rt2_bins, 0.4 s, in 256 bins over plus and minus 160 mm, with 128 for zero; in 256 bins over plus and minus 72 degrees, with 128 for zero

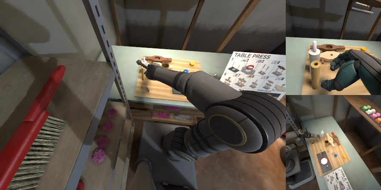R 465 189 937, 32 45 -83, 81 -58 0, 42, tips 13 12 105, 17 66 105, 3 67 106. Base. Camera 7 168 1393, 51 6 -86, 12 -99 0

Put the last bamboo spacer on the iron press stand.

0 128 132 123 128 128 128 123 128 128 128 128 128 128 128 128 128 128 128 128
